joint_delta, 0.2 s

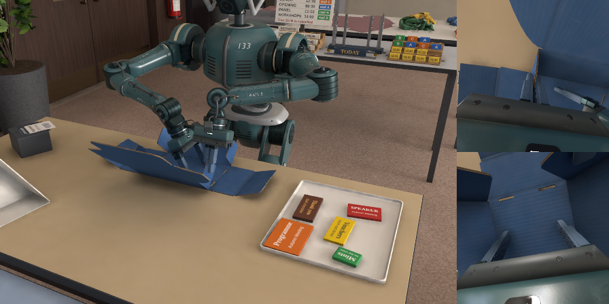R joints 81 22 -95 95 90 -58 -21, 440 39 18, -1 43 -90, 100 2 0, 96. L joints 93 36 -99 103 73 -76 71, 514 126 74, 32 -1 -95, 1 -100 1, 3. Torso joints 303. Base. Camera 1532 695 709, -80 -40 -45, -44 90 -1

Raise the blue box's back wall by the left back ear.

R494499492493488504507501 L493515500555499492530497 B500500500
